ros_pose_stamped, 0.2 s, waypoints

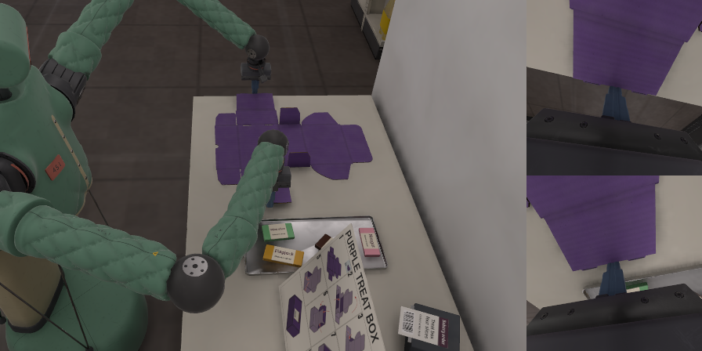R 739 49 29, 2 -15 -99, 99 14 0, 0. L 649 633 30, -2 15 -99, -99 -15 0, 0. Base. Camera 727 -914 1103, -1 71 -71, 100 6 5
right_pose: {position: {x: 0.7386, y: 0.0489, z: 0.0291}, orientation: {x: 0.653, y: 0.754, z: -0.051, w: 0.056}}
right_gripper: {position: 0.0000}
left_pose: {position: {x: 0.6492, y: 0.6328, z: 0.0301}, orientation: {x: -0.757, y: 0.649, z: 0.058, w: 0.051}}
left_gripper: {position: 0.0000}
base: {forward: 0.0000, left: 0.0000, turn_left: 0.000}

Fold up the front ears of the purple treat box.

right_pose: {position: {x: 0.7321, y: 0.0712, z: 0.0516}, orientation: {x: 0.651, y: 0.758, z: -0.027, w: 0.032}}
right_gripper: {position: 0.0005}
left_pose: {position: {x: 0.6511, y: 0.6114, z: 0.0521}, orientation: {x: -0.759, y: 0.650, z: 0.028, w: 0.027}}
base: {forward: 0.0001, left: -0.0001, turn_left: -0.001}
